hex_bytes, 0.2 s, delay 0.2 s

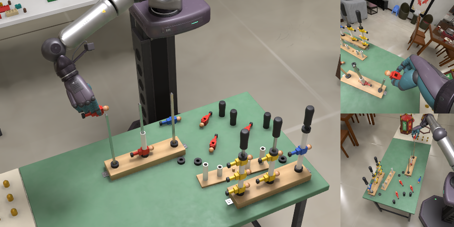R -283 1132 1253, 28 95 13, 41 0 -91, 8, tips 15 30 125, 15 62 126, 7 45 63, -10 43 56, -22 42 51. Base. Camera 1464, -3 68 73, 100 4 0

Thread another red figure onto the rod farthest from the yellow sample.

89A7B086E800800800FFF800800800800800800800800800800800800800800800800800800
